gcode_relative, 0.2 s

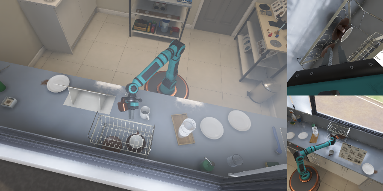R 802 -236 153, 81 23 -53, 15 81 57, 19. Base. Camera 1276 -74 1329, -51 -9 -86, -27 96 6

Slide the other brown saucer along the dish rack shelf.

G91 G1 X6.0 Y-10.1 Z-3.2 A6.6 B3.6 C-7.6 S19.3
